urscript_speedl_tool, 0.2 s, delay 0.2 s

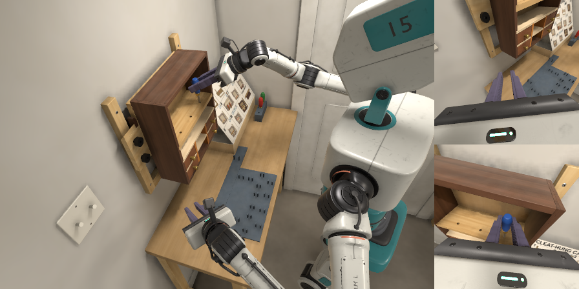R -145 543 848, -87 47 15, 17 0 98, 25. L -157 731 459, -45 53 72, 85 0 53, 22. Base. Camera 1040, -8 70 71, 99 11 0

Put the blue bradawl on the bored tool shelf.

speedl(in_tool([-0.053, 0.004, 0.028, 0.02, -0.02, 0.04]), a=5) # right
rq_move(255) # right
speedl(in_tool([0.000, 0.000, 0.000, 0.00, 0.00, 0.00]), a=5) # left
rq_move(211) # left
set_base([0.000, 0.000, 0.00])
